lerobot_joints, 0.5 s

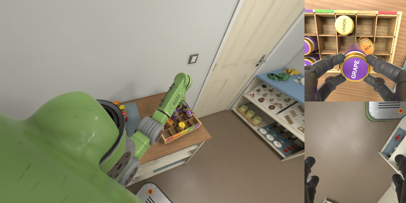R joints 30 -37 92 63 105 165 -15, 379 -370 1065, 0 0 -100, 0 100 0, 126, tips 18 -74 147, 18 74 147, -18 74 147, -18 -74 147. L joints 6 3 72 38 119 148 91, 553 252 1060, -1 1 -100, -92 38 1, 32, tips 19 24 146, 18 -24 146, -18 -22 146, -18 22 146. Torso joints 820. Base. Head 42 47. Camera 93 53 1666, 50 46 -73, 67 -74 0
{"right_j1.pos": 30.2, "right_j2.pos": -36.7, "right_j3.pos": 91.6, "right_j4.pos": 63.4, "right_j5.pos": 104.8, "right_j6.pos": 165.0, "right_j7.pos": -15.4, "right_grip.pos": 100, "right_thumb_x.pos": 18.4, "right_thumb_y.pos": -73.8, "right_thumb_z.pos": 146.7, "right_index_x.pos": 18.4, "right_index_y.pos": 73.6, "right_index_z.pos": 146.7, "right_middle_x.pos": -18.4, "right_middle_y.pos": 73.6, "right_middle_z.pos": 146.7, "right_ring_x.pos": -18.4, "right_ring_y.pos": -73.6, "right_ring_z.pos": 146.7, "left_j1.pos": 6.4, "left_j2.pos": 2.8, "left_j3.pos": 71.9, "left_j4.pos": 37.9, "left_j5.pos": 119.1, "left_j6.pos": 148.2, "left_j7.pos": 90.5, "left_grip.pos": 25, "left_thumb_x.pos": 18.6, "left_thumb_y.pos": 23.8, "left_thumb_z.pos": 146.4, "left_index_x.pos": 18.4, "left_index_y.pos": -24.2, "left_index_z.pos": 146.4, "left_middle_x.pos": -18.4, "left_middle_y.pos": -22.3, "left_middle_z.pos": 146.0, "left_ring_x.pos": -18.4, "left_ring_y.pos": 22.1, "left_ring_z.pos": 145.8, "t1.pos": 820.1, "forward.pos": 0.0, "left.pos": 0.0, "turn_left.pos": 0.0, "pan.pos": 42.0, "tilt.pos": 47.1}

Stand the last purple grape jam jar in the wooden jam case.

{"right_j1.pos": 30.3, "right_j2.pos": -36.8, "right_j3.pos": 91.7, "right_j4.pos": 63.5, "right_j5.pos": 104.8, "right_j6.pos": 165.0, "right_j7.pos": -15.5, "right_grip.pos": 100, "right_thumb_x.pos": 18.5, "right_thumb_y.pos": -73.8, "right_thumb_z.pos": 146.7, "right_index_x.pos": 18.4, "right_index_y.pos": 73.6, "right_index_z.pos": 146.7, "right_middle_x.pos": -18.4, "right_middle_y.pos": 73.6, "right_middle_z.pos": 146.7, "right_ring_x.pos": -18.4, "right_ring_y.pos": -73.6, "right_ring_z.pos": 146.7, "left_j1.pos": -3.7, "left_j2.pos": 29.9, "left_j3.pos": 44.4, "left_j4.pos": 34.2, "left_j5.pos": 126.9, "left_j6.pos": 138.4, "left_j7.pos": 108.3, "left_grip.pos": 14, "left_thumb_x.pos": 17.9, "left_thumb_y.pos": 6.4, "left_thumb_z.pos": 140.3, "left_index_x.pos": 18.4, "left_index_y.pos": 1.1, "left_index_z.pos": 136.9, "left_middle_x.pos": -18.4, "left_middle_y.pos": 1.6, "left_middle_z.pos": 137.0, "left_ring_x.pos": -18.4, "left_ring_y.pos": -0.3, "left_ring_z.pos": 137.4, "t1.pos": 820.3, "forward.pos": -0.1, "left.pos": 0.1, "turn_left.pos": 0.0, "pan.pos": 41.8, "tilt.pos": 47.1}
